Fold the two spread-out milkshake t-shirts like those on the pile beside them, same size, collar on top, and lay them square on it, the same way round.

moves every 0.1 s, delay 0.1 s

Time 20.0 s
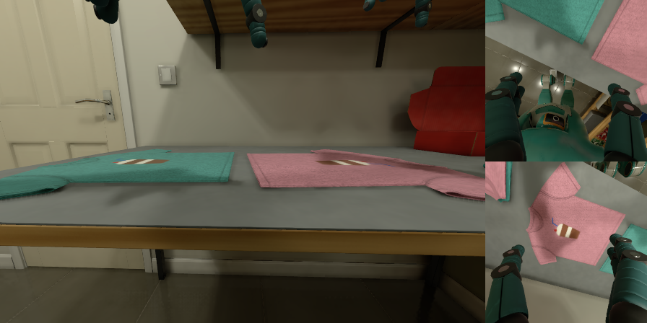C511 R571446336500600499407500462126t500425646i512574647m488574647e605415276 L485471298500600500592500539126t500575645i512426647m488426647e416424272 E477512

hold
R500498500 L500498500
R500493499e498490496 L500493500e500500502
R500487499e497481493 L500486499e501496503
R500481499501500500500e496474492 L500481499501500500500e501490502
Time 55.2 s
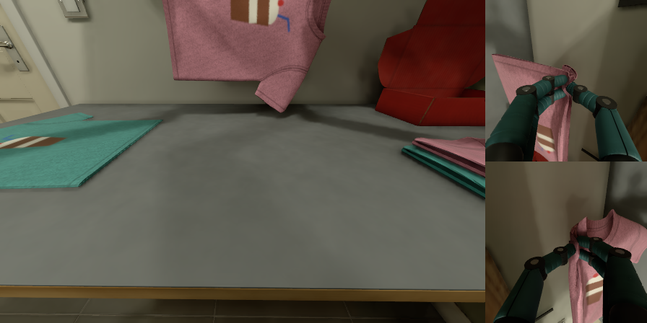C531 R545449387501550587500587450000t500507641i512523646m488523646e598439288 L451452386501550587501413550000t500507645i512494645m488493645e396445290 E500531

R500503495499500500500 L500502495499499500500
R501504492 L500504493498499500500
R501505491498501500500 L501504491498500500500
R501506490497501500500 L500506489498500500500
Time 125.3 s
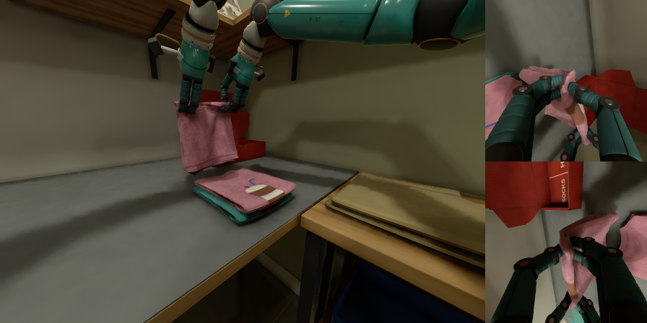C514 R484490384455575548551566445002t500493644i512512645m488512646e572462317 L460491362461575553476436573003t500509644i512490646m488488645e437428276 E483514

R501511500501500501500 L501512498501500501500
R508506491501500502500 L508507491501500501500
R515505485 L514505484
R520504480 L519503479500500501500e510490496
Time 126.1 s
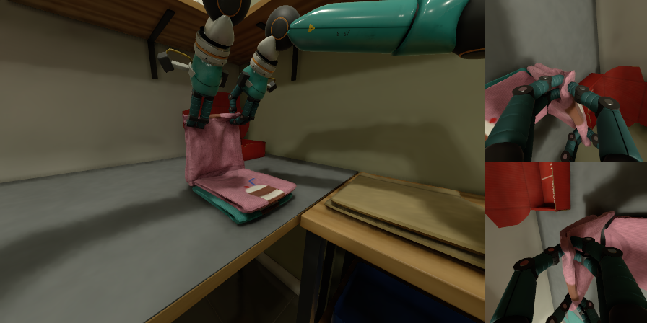C514 R492498375454573550550568447002t500493644i512512645m488512646e586465313 L469498353459573555477434572003t500510644i512490646m488488645e441427275 E483514

R515511485 L514511484
R515514485 L514513484500500500500
R515515485500500500500 L514515485
R514515486 L514516485
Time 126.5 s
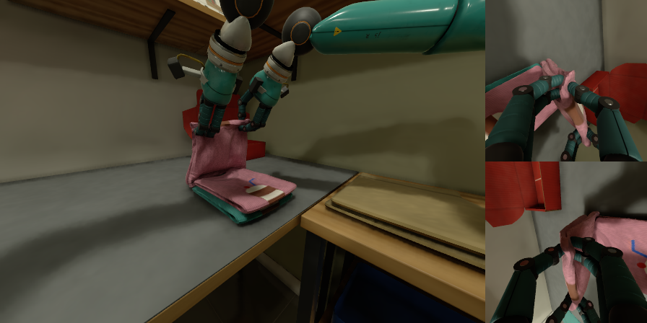C514 R499503367453573550550569447002t500493644i512512645m488512646e595465309 L475503345458573555478434571003t500510644i512490646m488488645e445427275 E483514

R514516486 L513516485501500501500
R514517486501500500500 L513516485
R514517486 L513517485
R513516486 L513516486
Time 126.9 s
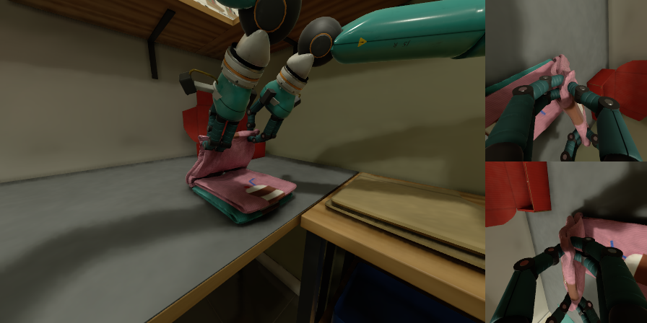C514 R505510361453572551549569448002t500493644i512512645m488512646e602467304 L481510339458572556478433571003t500510644i512490646m488488645e450429276 E483514

R513515486500500501500 L513516486
R514515486 L514516485
R514516486 L513516485500500501500
R513515487 L512515486e517505499
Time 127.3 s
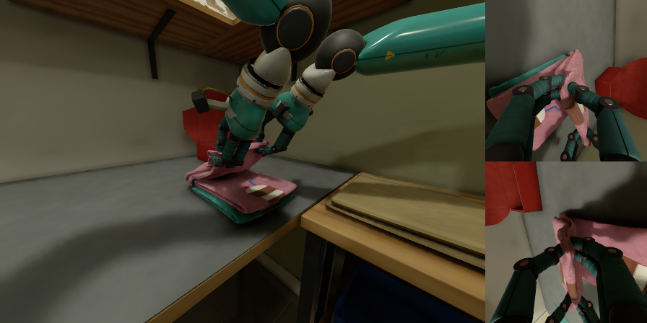C514 R511516355452571551549570448002t500493644i512512645m488512646e609468300 L487517333458572555478433571003t500510644i512490646m488488645e455432277 E483514

R512515488 L512515487e515505499
R511513489501500500500 L511513488
R510512490 L510512489501500500500
R509512491 L509511490
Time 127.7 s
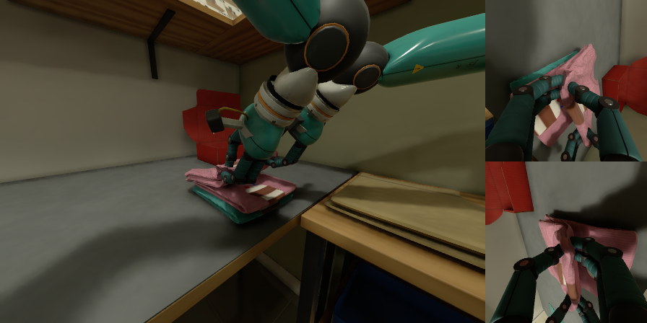C514 R516523349452571551549570448002t500493644i512512645m488512646e614468295 L492523327457571556479432570003t500510644i512490646m488488645e462435277 E483514

R508510492 L507509492
R507508493 L506508493
R506507494 L505507494500500501500
R505505496500501501500 L504505495
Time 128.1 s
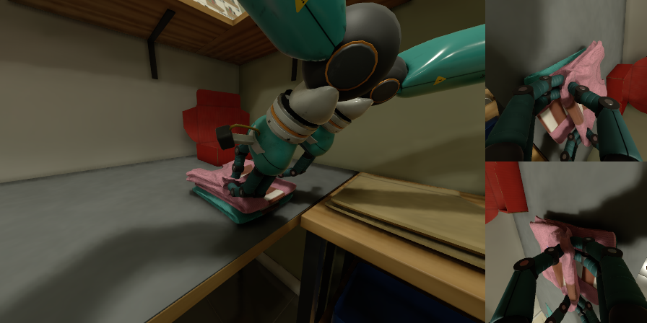C514 R519527345452571551549570449002t500493644i512512645m488512646e616468292 L496527324457571556479432570003t500510644i512490646m488488645e465438277 E483514

R504504497e501496498 L503504496
R502502499500500500500e501497499 L502503498
Re500499500
hold
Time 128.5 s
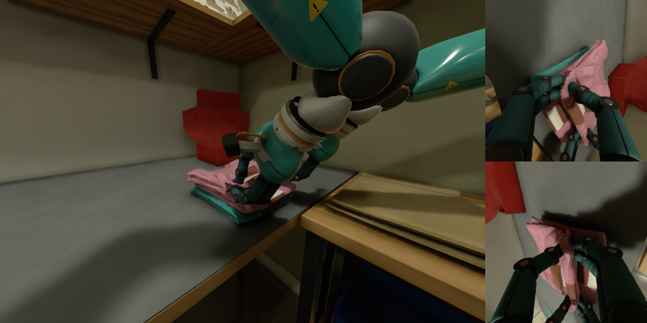C514 R521529344452571552548571448002t500493644i512512645m488512646e618467291 L497529322457570556479431570004t500510644i512490646m488488645e467439277 E483514

hold
hold
R501501499 L501500498
R503501498 L503501497
R505502496 L504502496500501500500
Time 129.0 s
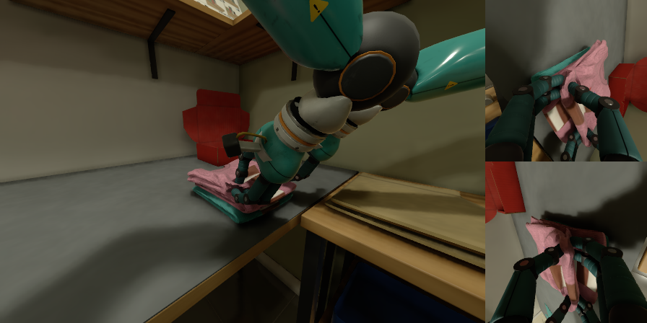C514 R521529344452571552548571448002t500493644i512512645m488512646e618467291 L497529322457570556479431570004t500510644i512490646m488488645e468439277 E483514

R505502496 L504502496
R505502496500501500500 L505502496
R505502496 L505502496499501500500
R505502496 L504502496
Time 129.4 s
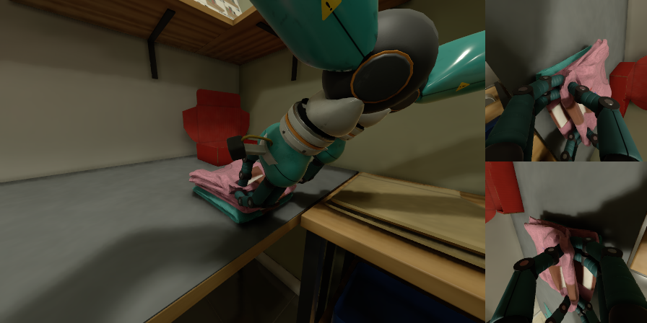C514 R523529342452571552548571448002t500493644i512512645m488512646e619466289 L499530320457570557480431570004t500510644i512490646m488488645e469439277 E483514

R504502497 L503502496
hold
hold
hold
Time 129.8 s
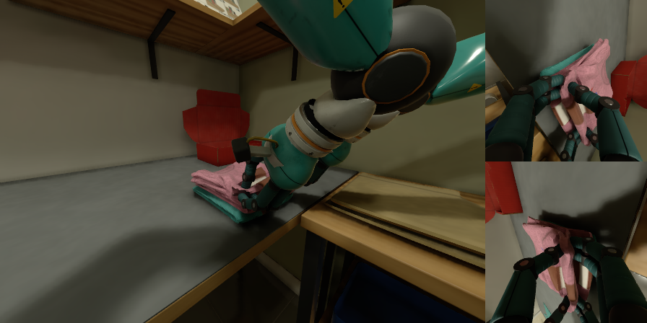C514 R524530341452571552548571448002t500493644i512512645m488512646e620466288 L501530319457571557480432570004t500510644i512490646m488488645e470440276 E483514

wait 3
R501500500499500499500t500519489i500487494m500483492 L501501499499500499500t500479488i500517492m500514494
R502499499498500498500t500504496i500497498m500495497 L502501498498500498500t500494495i500504497m500503498
R503499498497501498500t500487501i500510501m500509500 L502501497497500497500t500511500i500489500m500490501
R503500498497501498500t500480502i500514502m500514501 L502501498497500497500t500517501i500484500m500486501
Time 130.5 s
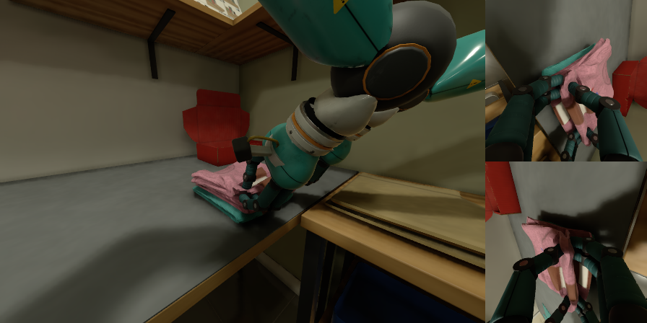C514 R525530341453573551549569447004t500491643i512513644m488512646e620465288 L501530319459572555479433571006t500511644i512489646m488488645e469440277 E483514

R502500498497500498500t500479502i500515502m500516501 L502500498497500497500t500518502i500483501m500483502
R501499498497500498500t500487501i500509501m500510501 L502501498497500498500t500514501i500490501m500483502
R501500498497500498500t500496501i500505501 L501501498497500498500t500505500i500494501m500484502
R502501498497500497500t500501500 L501501499498500498500t500499500i500498501m500490502
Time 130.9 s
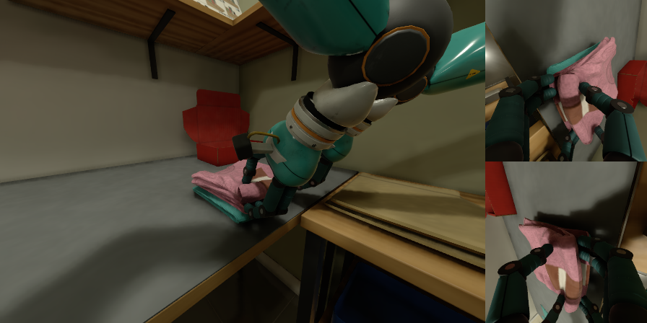C514 R526530340456576548551565444038t500471645i512526646m488525646e619464288 L502530317462576552476437574039t500530645i512473646m488474646e467439277 E483514

R502500499497500497500m500503501 L502499500498500497500i500501500m500500501
R501500499498500498500i500502501 L502499499498500497500i500501500m500505500
R501500498498500498500 L502499499498500498500
R502500497497500498500m500502500 L502500498498500498500
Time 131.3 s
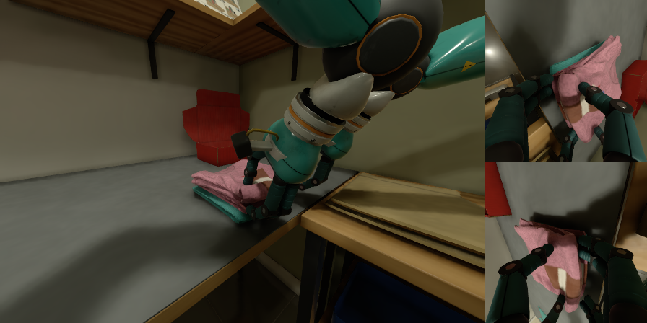C514 R527530339459579545553561441037t500472645i512527647m488527647e619463289 L503530317465579550474441576038t500527645i512473647m488471647e465439278 E483514

R501499499i500500499m500501500
Rm500499500 L500500500499500499500
Ri500499500
hold
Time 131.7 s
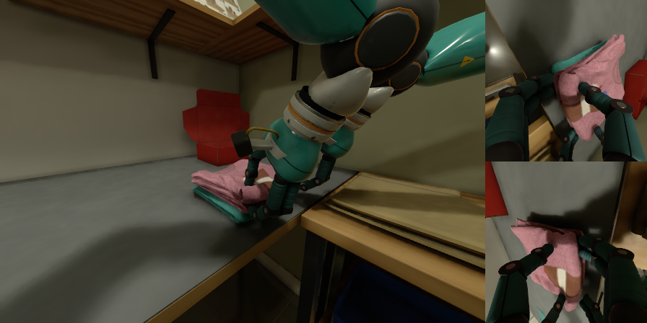C514 R527530339460581543554559440038t500472645i512527646m488528647e619463289 L503530316466581548473443577037t500527645i512473647m488473647e464439278 E483514

hold
R500500500499500499500 L500500500499500500500
R500500500498500498500 L500500499498500499500
R501500500497500497500 L500500499497500497500
R501500499496500496500 L501500499496500496500
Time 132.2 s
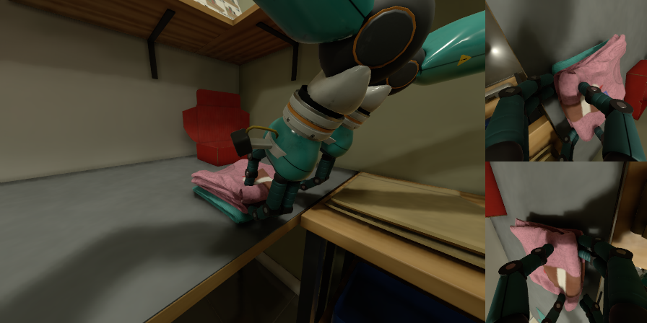C514 R527530339461582542555557439038t500472645i512527647m488527647e618463290 L503530316467582547472444578037t500527645i512473647m488473647e463439278 E483514

R502500499495500495500 L502499498495500495500
R502500498494500495500 L502499497494500495500
R503499496494500494500 L502499496493500494500
R504499495493500493500 L503499496493500493500
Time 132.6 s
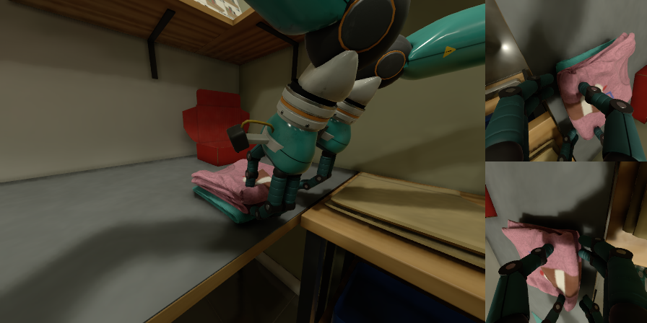C514 R528530338467587536559549435038t500472645i512527647m488527647e616463292 L504530315472587541469452582037t500527645i512473647m488473647e458439279 E483514

R505499495492500493500 L504500495493500493500
R505500495492500493500 L505499494493500494500
R507499494492500493500 L507498492492500493500
R508498491492500493500 L508497491491500492500
